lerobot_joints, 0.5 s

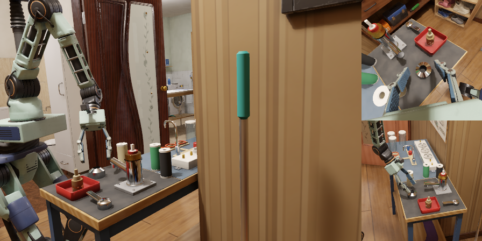R joints 18 33 25 138 -102 47 -23, 437 -116 76, 33 -52 -79, -85 -53 0, 79. Torso joints 364. Camera 1028 -974 365, -28 94 -17, 96 28 -5
{"j1.pos": 17.8, "j2.pos": 32.8, "j3.pos": 25.3, "j4.pos": 137.8, "j5.pos": -102.2, "j6.pos": 46.7, "j7.pos": -23.5, "grip.pos": 57, "t1.pos": 364.2}

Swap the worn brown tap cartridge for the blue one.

{"j1.pos": 18.3, "j2.pos": 39.9, "j3.pos": 24.1, "j4.pos": 136.1, "j5.pos": -109.2, "j6.pos": 49.3, "j7.pos": -18.0, "grip.pos": 51, "t1.pos": 363.3}
